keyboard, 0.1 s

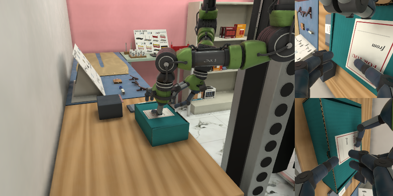R 118 354 789, -72 64 -26, -61 -77 -21, 18, tips 0 -18 146, 12 17 147, -12 17 146. L 19 356 769, -29 71 64, 28 71 -65, 39, tips 0 28 146, 12 -28 147, -12 -28 146. Base. Camera 464, 0 39 92, 100 0 0

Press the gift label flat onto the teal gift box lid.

R> d7 r3 w10 k1 q2 j1 L> d4 r1 w1 z31
